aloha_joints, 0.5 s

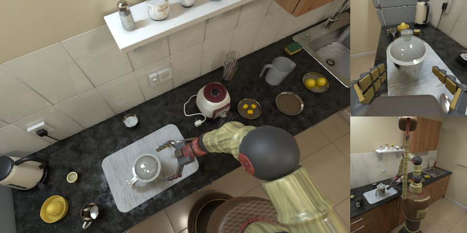R joints -11 6 66 91 88 54 -160, 427 310 132, -3 82 -57, 100 3 0, 132. Torso joints 404. Base. Camera 226 237 1062, 42 -5 -90, -23 -97 -5
[-0.200, 0.105, 1.159, 1.585, 1.533, 0.946, -2.785, 1.00, 0.404, 0.000, 0.000, 0.000]

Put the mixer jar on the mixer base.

[-0.298, 0.171, 1.198, 1.501, 1.642, 0.919, -2.811, 1.00, 0.404, 0.000, 0.000, 0.000]
